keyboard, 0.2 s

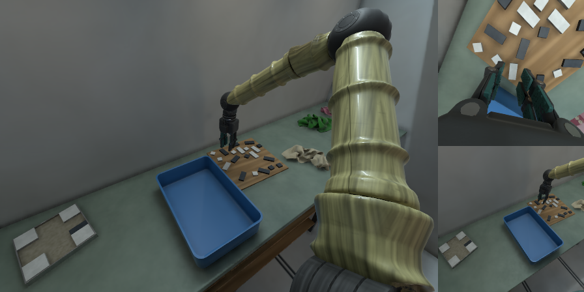R 45 570 778, -1 100 0, 81 1 -58, 36. Base. Camera 707, 0 60 80, 100 0 0

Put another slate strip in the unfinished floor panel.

> d27 f30 w18
